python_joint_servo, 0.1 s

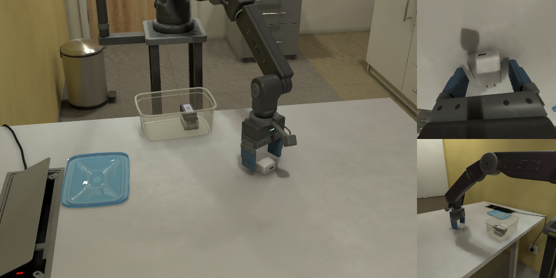R joints -19 75 49 0 56 -13, 578 152 32, 0 0 -100, 53 -85 -1, 80. Camera 1662 -155 721, -86 14 -50, 16 99 0
arm.servo_j([-0.337, 1.316, 0.859, 0.006, 0.970, -0.226])
arm.gripper.move(0.080)

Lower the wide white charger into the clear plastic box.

arm.servo_j([-0.337, 1.339, 0.846, 0.005, 0.959, -0.221])
arm.gripper.move(0.072)
